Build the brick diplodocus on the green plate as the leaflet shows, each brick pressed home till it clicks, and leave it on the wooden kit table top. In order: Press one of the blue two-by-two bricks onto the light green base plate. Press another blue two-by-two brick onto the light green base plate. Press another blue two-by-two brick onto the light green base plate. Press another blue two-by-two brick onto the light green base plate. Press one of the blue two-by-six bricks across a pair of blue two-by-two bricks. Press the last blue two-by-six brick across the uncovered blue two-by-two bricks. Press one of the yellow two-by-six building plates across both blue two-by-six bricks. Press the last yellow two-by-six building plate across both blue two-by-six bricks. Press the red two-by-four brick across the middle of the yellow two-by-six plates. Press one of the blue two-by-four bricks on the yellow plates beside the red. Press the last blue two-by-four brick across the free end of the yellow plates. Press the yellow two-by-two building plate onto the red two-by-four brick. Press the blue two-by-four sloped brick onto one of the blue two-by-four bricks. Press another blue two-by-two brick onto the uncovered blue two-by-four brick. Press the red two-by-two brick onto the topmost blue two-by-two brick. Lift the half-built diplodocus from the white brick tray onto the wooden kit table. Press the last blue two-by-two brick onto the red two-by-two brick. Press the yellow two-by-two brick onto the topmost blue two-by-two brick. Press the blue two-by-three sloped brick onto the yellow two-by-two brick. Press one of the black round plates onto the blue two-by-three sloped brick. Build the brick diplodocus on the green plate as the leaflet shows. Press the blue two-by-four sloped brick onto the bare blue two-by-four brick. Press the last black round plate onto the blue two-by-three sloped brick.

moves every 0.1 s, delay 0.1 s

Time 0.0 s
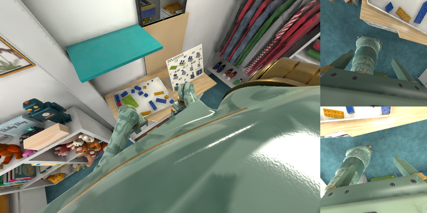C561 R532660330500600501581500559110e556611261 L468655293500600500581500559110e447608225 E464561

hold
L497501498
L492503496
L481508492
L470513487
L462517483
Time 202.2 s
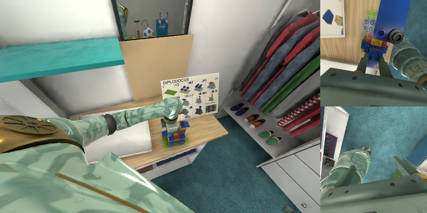C547 R598664232501600501586500448110e542614184 L512638326500600500520500402030e443597313 E531547

hold
hold
hold
L502501500
L503502500
L503501500
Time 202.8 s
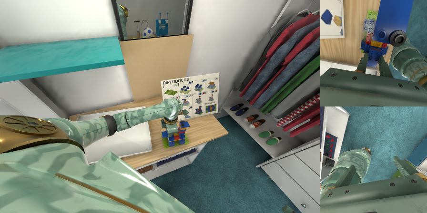C547 R598664232501600501586500448110e543614184 L513639326500600500520500402030e443597313 E531547

L501501500
L500502500
L500504500
L500507500
L499510500
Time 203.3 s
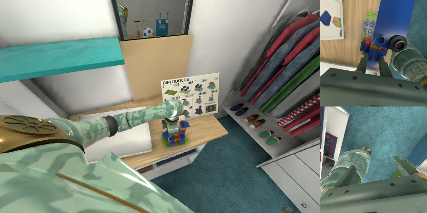C547 R598664232501600501586500448110e543614184 L514640326500600500520500402030e444598312 E531547

L499509500
hold
hold
L499504500
L499500499500500500510
L499499499500500500509
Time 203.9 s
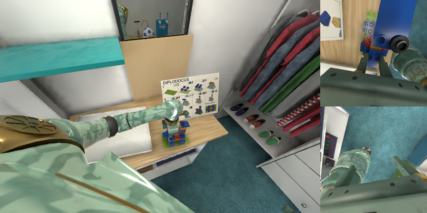C547 R598664232501600501586500448110e542614184 L513641326500600500520500402030e444598312 E531547

hold
hold
L500499500
hold
hold
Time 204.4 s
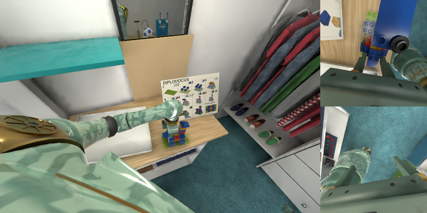C547 R598664232501600501586500448110e543614184 L513640326500600500520500402039e444598312 E531547

hold
L499498500500501500500
L495489499500503500500
L490481499500505500500e491492507
L479480498500510500500e481491506
L469485497500515500500e471492503
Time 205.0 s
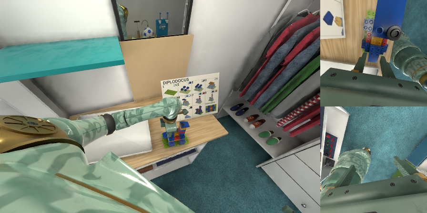C547 R597664232500600501586500448110e542614184 L509635326501600500513500401039e439595314 E531547

L463493497500518501500e465494498
L462499498500519501486
L462503498500519501500
L462505498500519500500
L462506498500518500500
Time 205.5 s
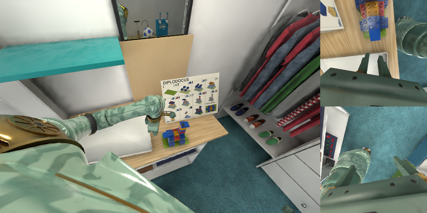C547 R598664232500600501586500448110e543614184 L490633324500600500479500402025e420592310 E531547

L462507498500518501500e465494482
L462508498500519501500e466493481
L462508497500519501500e466489481
L463508496500519500500
L463509494501519500500
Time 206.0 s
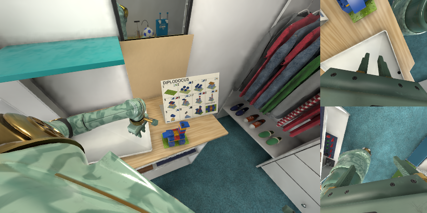C547 R598664232501600501586500448110e543614184 L472637323500600500451500413025e405589302 E531547

L463509492501519500500
L463508491500518501500
L464508489500518501500
L465509487500519501500e473471483
L466509484500519500500e476471482
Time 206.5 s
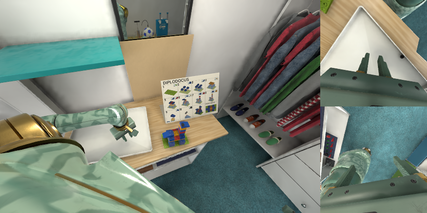C547 R598664232501600501586500448110e543614184 L451642317500600500423500437025e385573291 E531547

L467509482500519500500
L468510479500519501500
L470511476500519501500
L472513474500518501500
L475514474500517501500
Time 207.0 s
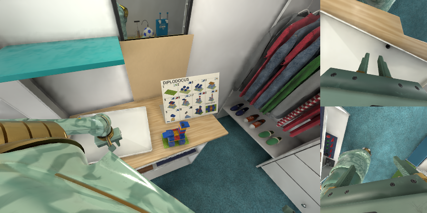C547 R598664232501600501586500448110e543614184 L436647307501600500406501466025e376561279 E531547

L481514479500513501500
L488514486500509501500
L494510493
L498506497
hold
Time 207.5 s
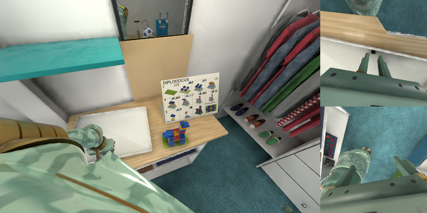C547 R598664232501600501586500448110e543614184 L430653300500600500402500480025e375561272 E531547

L500501500
hold
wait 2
L502502499e501505497
L503505498
L503508499
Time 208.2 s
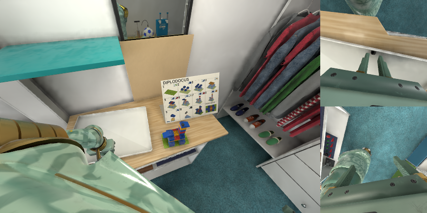C547 R598664232501600501586500448110e543614184 L431654300500600500402500480025e375563272 E531547

L501510499500501500500
L500510500
L500509500
L500507500
L500505500
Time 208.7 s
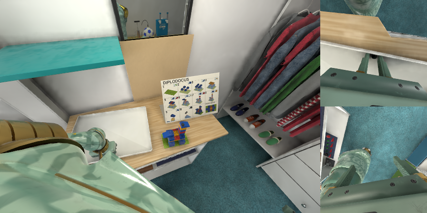C547 R598664232501600501586500448110e543614184 L431658300500600500402500481025e376566272 E531547

hold
hold
L500501500500500500487
hold
hold
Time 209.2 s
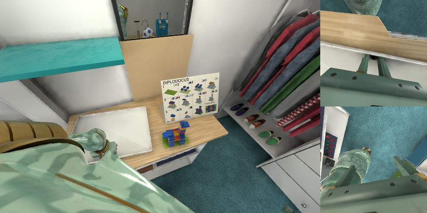C547 R598664232501600501586500448110e543614184 L431660300500600500402500481015e376567272 E531547

hold
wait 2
L501498501500499500500
L502495503
L505493510500497500500
L508493516500496500500
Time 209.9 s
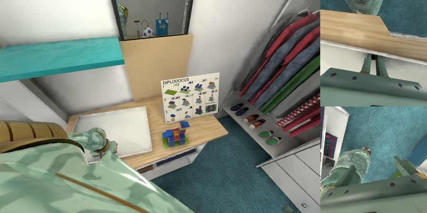C547 R598664232501600501586500448110e543614184 L431658301500600500402500479015e376566272 E531547

L513495524500493499500e507510514
L516497531500492499500e511517516
L518498534500491500500e514520519
L518499535500491500500e516520520
L518500534500490500500e518522517
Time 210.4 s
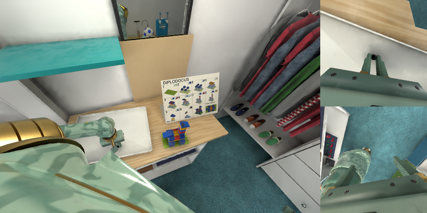C547 R598664232501600501586500448110e543614184 L439657315500600500406500466015e381572280 E531547

L518501534500490500500e520523516
L518502534500491499500e522523516
L518503533500491499500e523522515
L515504527500493500500
L510504520501495500500
